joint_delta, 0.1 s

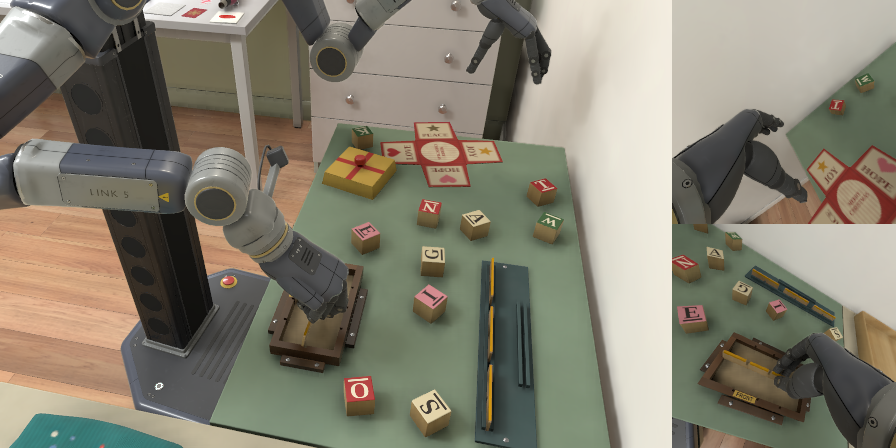R joints 98 61 -110 111 53 -52 23, 391 -302 42, -11 16 -98, 99 3 -11, 0, tips 15 40 125, 24 53 126, 7 54 125, -10 43 56, -22 42 52. L joints 5 36 -2 96 3 -95 -2, 563 220 171, 0 0 -100, -100 0 0, 96, tips 15 12 123, 21 -106 124, 4 -106 125, -13 -107 122, -28 -104 102. Torso joints 598. Base. Camera 589 -789 626, -25 72 -65, 95 32 -1

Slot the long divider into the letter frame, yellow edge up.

R502501496495515511482500t501509497i499495498m500495497r500499500l500500500 L500500500499500500500500 B500500500
